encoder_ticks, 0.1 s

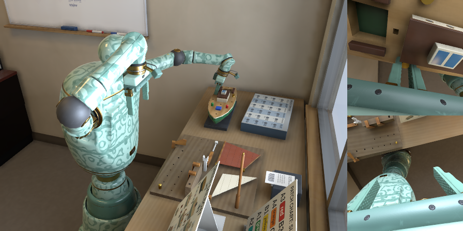R joints 149 47 -86 112 -97 144 -160, 303 -199 1279, 0 0 -100, 0 -100 0, 110. L joints 104 72 -103 57 -128 120 -56, 414 636 957, -23 -1 -97, 1 -100 0, 14. Torso joints 304. Base. Camera 745 -1089 1800, -29 82 -50, 94 33 -1
3738,2580,1064,3326,944,3682,224,110,3226,2870,875,2695,589,3410,1410,14,304,0,0,2048

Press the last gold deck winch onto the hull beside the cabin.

3737,2576,1063,3323,943,3681,224,110,3207,2863,878,2680,603,3392,1413,0,304,0,0,2048
